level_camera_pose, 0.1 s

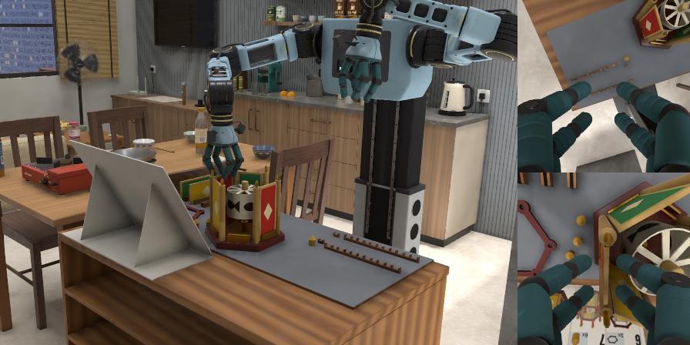R -92 411 1552, 3 100 -3, 78 -4 -62, 23, tips 19 -19 131, 19 20 131, -19 20 131, -19 -18 131. L 235 168 1386, -16 98 -8, -45 0 89, 24, tips 19 20 131, 19 -20 131, -19 -20 131, -19 20 131. Base. Camera 590, 0 25 97, 100 -2 0
R477603638503600497578496438023t500500500i500500500m500500500r500500500 L559542597484598492455500589024t500500500i500500500m500500500r500500500 B500500500

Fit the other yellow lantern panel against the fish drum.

R477592638503600497578496438022i500498500m500499500r500499500 Lt500499500
